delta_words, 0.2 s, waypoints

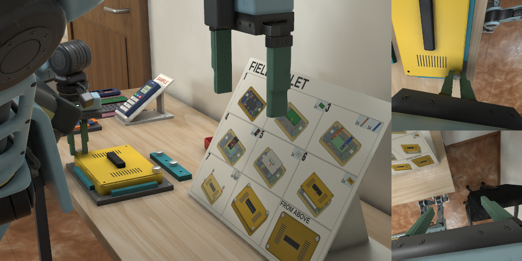R 52 182 696, 0 100 -1, 42 -1 -91, 110. L -279 472 1366, 0 100 0, -96 0 -27, 16. Base. Camera 1283, -1 31 95, 100 3 0

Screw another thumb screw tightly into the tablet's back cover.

R right 0 L right 0 cw 27 close 7
